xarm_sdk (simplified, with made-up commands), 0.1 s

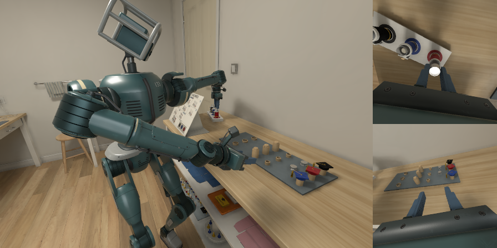R 504 146 163, 17 91 -39, 98 -19 -2, 48. L -102 767 120, 1 1 -100, 91 -41 0, 26. Base. Camera 750 -343 484, -70 62 -34, 68 74 -5
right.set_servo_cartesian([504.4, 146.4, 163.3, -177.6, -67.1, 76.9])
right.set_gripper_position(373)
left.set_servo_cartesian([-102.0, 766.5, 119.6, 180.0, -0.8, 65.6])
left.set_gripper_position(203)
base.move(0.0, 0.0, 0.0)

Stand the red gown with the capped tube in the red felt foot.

right.set_servo_cartesian([504.4, 146.3, 163.3, -177.6, -67.1, 76.9])
left.set_servo_cartesian([-103.6, 763.9, 121.1, 179.9, -3.8, 65.6])
left.set_gripper_position(127)
base.move(0.1, 0.0, 0.0)
